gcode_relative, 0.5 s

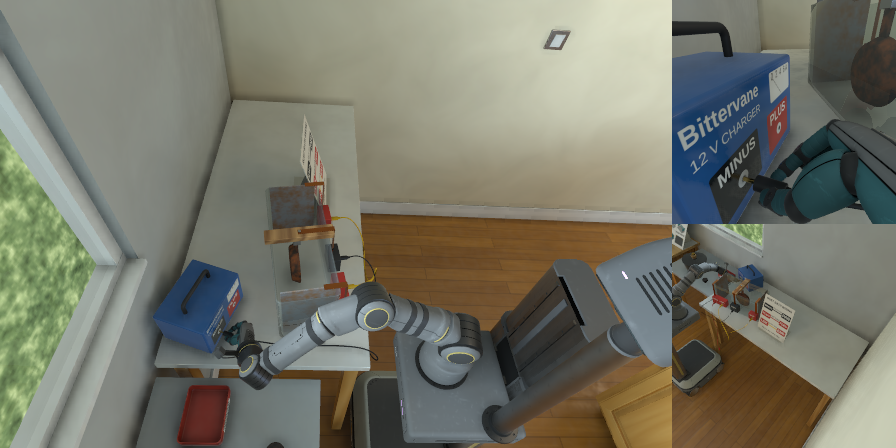R 655 -63 865, 68 -23 -70, -32 -95 0, 2, tips 14 29 104, 14 50 106, 5 38 53. Base. Camera 429 407 1906, -5 -65 -76, -100 1 7

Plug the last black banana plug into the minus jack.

G91 G1 X6.3 Y-3.7 Z-1.4 A0.0 B0.0 C0.0 S0.0
M100 (thumb) 0.2 6.2 -3.5
M100 (index) 0.5 -6.3 -3.7
